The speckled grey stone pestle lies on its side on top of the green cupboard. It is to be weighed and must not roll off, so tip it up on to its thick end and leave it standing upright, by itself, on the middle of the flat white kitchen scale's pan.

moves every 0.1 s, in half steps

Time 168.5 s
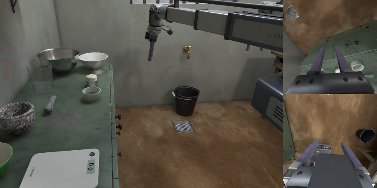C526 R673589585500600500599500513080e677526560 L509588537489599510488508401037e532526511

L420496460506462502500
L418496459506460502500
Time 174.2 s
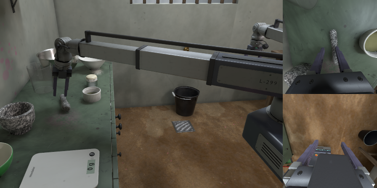C526 R673617585500600500599500513080e677555560 L405616485478598500591520537037e441555473

L526500505500484492500
hold
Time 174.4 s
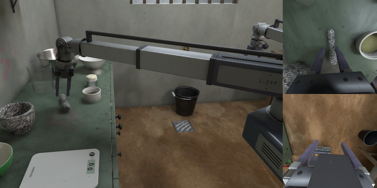C526 R673617585500600500599500513080e677555560 L407616485481598499589518541037e441555474

hold
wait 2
R502500501 L502498499
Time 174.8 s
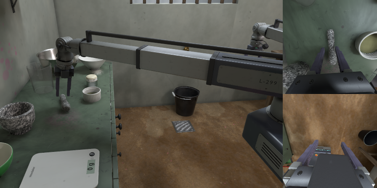C526 R673617585500600500599500513080e677555560 L407616485481598499589518541037e441555474

R502510501e500512500 L502508499e501512502
R502526501e500528500 L502524499e501528502
